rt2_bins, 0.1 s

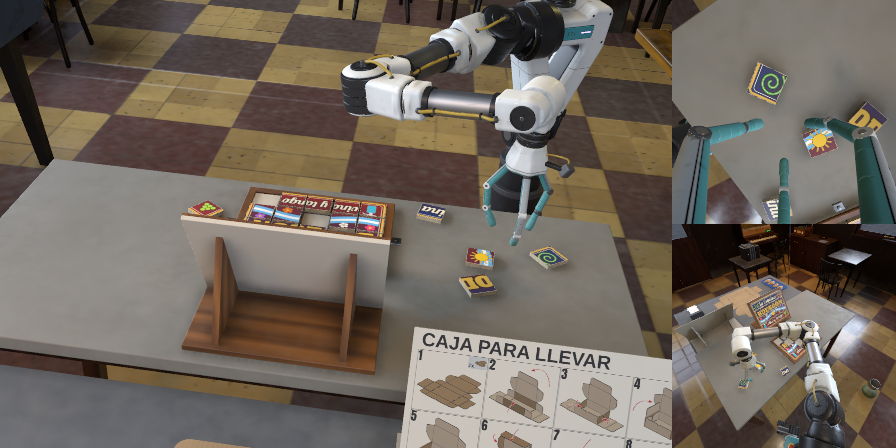R 418 -352 56, -1 0 -100, 0 -100 0, 72, tips 0 -42 199, 37 21 199, -37 22 199. Base. Camera 1506 -1295 936, -75 37 -54, 41 91 6

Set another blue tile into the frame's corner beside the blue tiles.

0 136 137 123 128 128 133 149 128 128 128 128 128 128 128 128 128 128 128 128
